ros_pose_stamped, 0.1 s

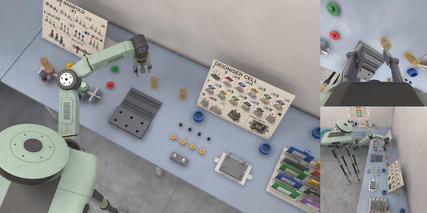R 777 -173 163, -1 1 -100, 35 -94 -1, 52. Base. Camera -63 -516 1771, 38 12 -92, 25 -97 -2
pose: {position: {x: 0.7767, y: -0.1733, z: 0.1625}, orientation: {x: -0.984, y: -0.179, z: 0.003, w: 0.004}}
gripper: {position: 0.0523}
base: {forward: 0.0000, left: 0.0000, turn_left: 0.000}

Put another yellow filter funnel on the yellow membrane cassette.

pose: {position: {x: 0.7811, y: -0.2097, z: 0.1365}, orientation: {x: -0.986, y: -0.166, z: 0.002, w: 0.000}}
base: {forward: -0.0001, left: -0.0001, turn_left: 0.000}
